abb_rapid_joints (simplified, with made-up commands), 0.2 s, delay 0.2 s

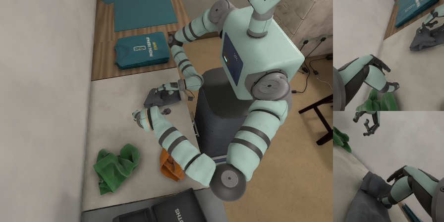R joints 49 34 -91 124 6 -133 145, 410 -66 877, 73 -3 -69, 69 -2 73, 29, tips 13 11 104, 13 68 106, 6 37 62. L joints 73 65 -66 109 94 -58 28, 506 134 961, 0 0 -100, -64 77 0, 22, tips 13 -15 104, 13 -64 105, 6 -36 62. Torso joints 249. Base. Camera 426 501 1648, -4 -51 -86, -98 17 -5
T_ROB_R: MoveAbsJ [48.7,33.7,-90.7,123.5,5.7,-132.9,145.2], v10, fine, tool0;
T_ROB_R: g_MoveTo 28.9;
T_ROB_R: Set_thumb [12.8,10.6,104.4];
T_ROB_R: Set_index [12.8,67.5,105.6];
T_ROB_R: Set_middle [5.5,36.7,62.0];
T_ROB_L: MoveAbsJ [73.1,64.9,-65.9,109.4,93.8,-57.8,28.0], v10, fine, tool0;
T_ROB_L: g_MoveTo 22.4;
T_ROB_L: Set_thumb [13.0,-15.0,104.0];
T_ROB_L: Set_index [12.8,-63.7,105.1];
T_ROB_L: Set_middle [5.6,-36.3,62.2];
Set_torso [249.1];
Set_base [0.0,0.0,0.0];

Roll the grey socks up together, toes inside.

T_ROB_R: MoveAbsJ [48.8,34.8,-82.9,129.7,16.3,-132.5,138.7], v200, fine, tool0;
T_ROB_R: g_MoveTo 29.3;
T_ROB_R: Set_thumb [12.2,10.4,104.7];
T_ROB_R: Set_index [12.5,68.1,105.5];
T_ROB_R: Set_middle [4.7,36.7,61.6];
T_ROB_L: g_MoveTo 22.2;
T_ROB_L: Set_thumb [13.2,-15.0,104.1];
T_ROB_L: Set_index [13.0,-63.7,105.0];
T_ROB_L: Set_middle [4.8,-36.2,61.7];
Set_base [-0.1,0.0,0.0];
